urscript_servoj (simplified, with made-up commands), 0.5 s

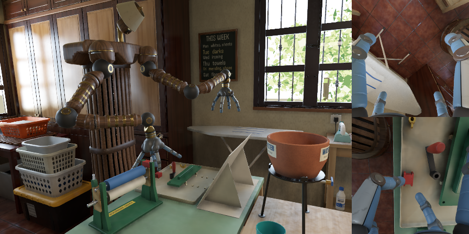R joints 81 58 -116 123 50 -79 89, 493 -278 76, 9 12 -99, 77 -64 -1, 42, tips 0 -31 179, 146 0 158, 0 31 179, -146 0 158. L joints -14 66 75 100 -67 -108 13, 607 565 299, 0 0 -100, 4 -100 0, 195, tips 0 110 179, 110 0 179, 0 -110 179, -110 0 179. Torso joints 521. Base. Camera 1314 -1426 596, -50 85 -17, 86 51 -4
right: servoj([1.4209, 1.0196, -2.0292, 2.1394, 0.8756, -1.3869, 1.5527])
right: rq_move(201)
right: set_thumb([0.000, -0.031, 0.179])
right: set_index([0.146, 0.000, 0.158])
right: set_middle([0.000, 0.031, 0.179])
right: set_ring([-0.146, 0.000, 0.158])
left: servoj([-0.2399, 1.1440, 1.3076, 1.7427, -1.1692, -1.8811, 0.2319])
left: rq_move(0)
left: set_thumb([0.000, 0.110, 0.179])
left: set_index([0.110, 0.000, 0.179])
left: set_middle([0.000, -0.110, 0.179])
left: set_ring([-0.110, 0.000, 0.179])
set_torso([0.521])
set_base([0.000, 0.000, 0.0000])

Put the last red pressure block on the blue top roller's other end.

right: servoj([1.4771, 0.9087, -2.0377, 2.1569, 0.7304, -1.4758, 1.8826])
right: set_middle([0.000, 0.030, 0.179])
set_base([0.000, 0.000, 0.0003])
